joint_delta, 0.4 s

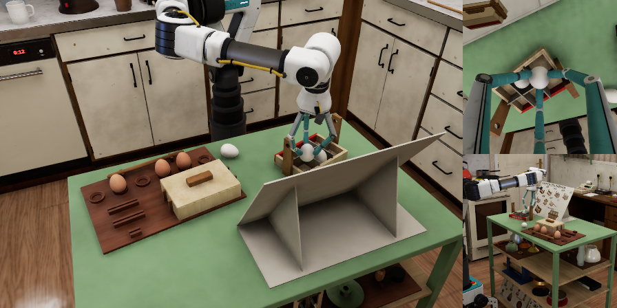R joints 107 24 -102 63 -73 89 5, 652 -69 93, -11 5 -99, -83 -55 6, 31, tips 0 -23 200, 19 11 199, -19 10 199. Torso joints 253. Base. Camera 1342 -627 737, -72 34 -60, 45 89 -3

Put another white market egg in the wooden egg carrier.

R498491494495493501504486t500510498i489493496m512491495 B500500500
